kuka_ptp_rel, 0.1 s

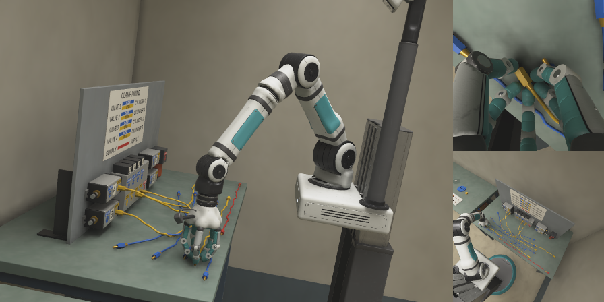R joints -44 36 107 4 34 132, 432 369 18, 0 6 -100, -3 -100 -6, 28, tips 0 -35 146, 17 -6 147, 9 13 147, -9 12 147, -17 -6 147. Torso joints 702. Base. Camera 285 1620 565, 9 -98 -19, -98 -12 15

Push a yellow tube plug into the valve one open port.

PTP_REL {A1 0.07, A2 -0.08, A3 0.13, A4 0.39, A5 -0.22, A6 -0.34}
GRIP(25.2)
SET_thumb({thumb_x 0.0, thumb_y 0.6, thumb_z 1.0})
SET_index({index_x -2.7, index_y 1.3, index_z -1.0})
SET_middle({middle_x -1.8, middle_y -1.6, middle_z -0.5})
SET_ring({ring_x 1.3, ring_y -1.2, ring_z -0.9})
SET_little({little_x 2.7, little_y 1.3, little_z -1.0})
